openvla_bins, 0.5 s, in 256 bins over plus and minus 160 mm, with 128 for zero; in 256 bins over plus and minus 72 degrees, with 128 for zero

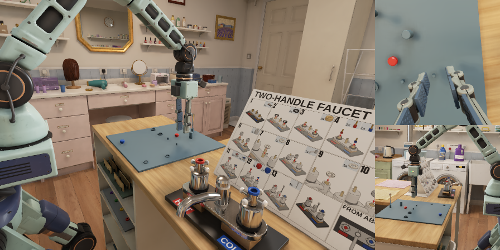R -18 5 858, -3 95 30, 64 25 -72, 31. Base. Camera 362, 3 -95 -31

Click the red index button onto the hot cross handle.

108 130 195 128 128 128 57 128 128 128
